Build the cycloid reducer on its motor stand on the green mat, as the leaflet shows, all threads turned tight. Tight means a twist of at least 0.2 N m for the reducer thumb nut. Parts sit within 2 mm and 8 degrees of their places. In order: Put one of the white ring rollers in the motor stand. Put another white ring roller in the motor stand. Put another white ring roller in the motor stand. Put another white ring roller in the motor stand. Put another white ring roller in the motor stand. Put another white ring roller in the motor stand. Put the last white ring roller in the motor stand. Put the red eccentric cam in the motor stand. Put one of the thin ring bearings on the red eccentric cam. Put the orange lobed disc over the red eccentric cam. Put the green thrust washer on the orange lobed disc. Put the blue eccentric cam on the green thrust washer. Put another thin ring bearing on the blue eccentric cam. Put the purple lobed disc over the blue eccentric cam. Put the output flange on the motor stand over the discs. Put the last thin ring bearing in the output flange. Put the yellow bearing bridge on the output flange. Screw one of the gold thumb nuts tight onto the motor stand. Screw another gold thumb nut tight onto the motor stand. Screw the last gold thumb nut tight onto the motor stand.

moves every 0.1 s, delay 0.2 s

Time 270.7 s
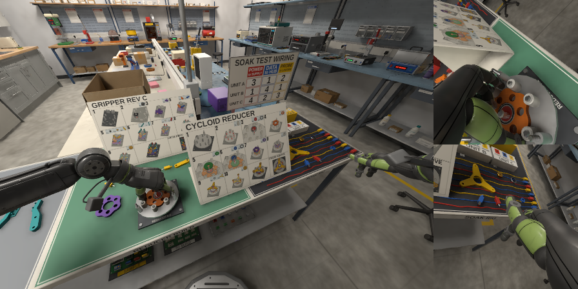C542 R611593312500600500526500597000t555604574i521575625m504638615r487585626l460620588e634563219 L449619313499600504403500477054t514499625i515404626m506456573r490459565l479461559e371564259 E500541

R520507539501501503500r500496498 L487479506500485499500i500501500
R521508542501501503500r500495498 L485486507499482499500
R521508544501501503500 L484489508499481500500
R521508543501502502500 L484491507500482500500
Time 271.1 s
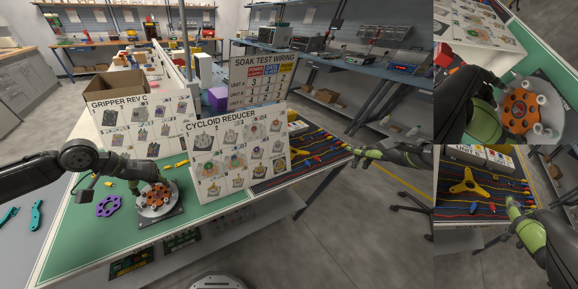C542 R617595325497600501527500596000t555604574i521574625m504638615r487578623l460621588e635559229 L446610315500600503407501464056t515501625i515404626m506456574r490460566l479461559e370560255 E500541

R521507543502502502500 L484492507500482500500
R520507541502501503500 L484492507500481500500
R519506538502501503500 L485492507500481500500
R516505531e492492529 L485492507500482500500
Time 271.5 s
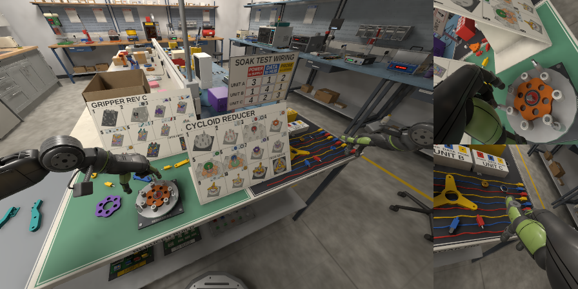C542 R627599344492600501529501596000t555604574i521574625m504638615r487575622l461620589e634555244 L439606318499600502421501439057t515502625i515405626m506456574r490460566l479461560e368559249 E500541

R511503523502501501500e494495523 L484491506500482499500
R506500512e496497512 L484491506500482499500
Re499499504 L484492506500482500500
L485492506499481500500
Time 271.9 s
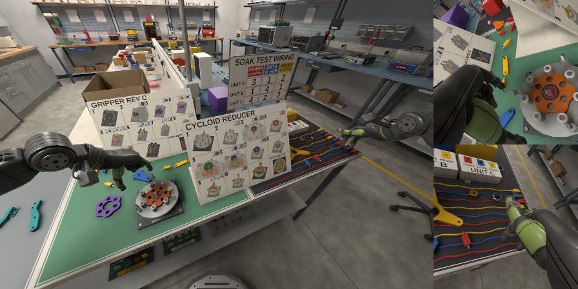C542 R634601358488599503530501595000t555604574i521574625m504638615r487575622l461620589e631552257 L433603321499600501441501419057t515502625i515405626m506456574r490460566l479461560e368558246 E500541

L485491507500481500500
L485492507500482500500
L485492507500482500500
L484492507500482500500
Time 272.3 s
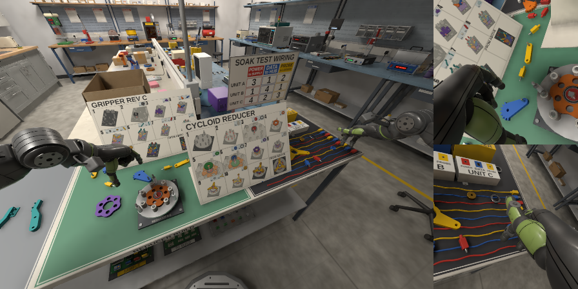C542 R634601359488599504530500595000t555604574i521574625m504638615r487575622l461620589e631552258 L426599325499600500467500406057t515502625i515405626m506456574r490460566l479461560e368557245 E500541

R499498499 L484492506500482500500
L485492506500483499500
L487492506500484499500
L490494504500488500500
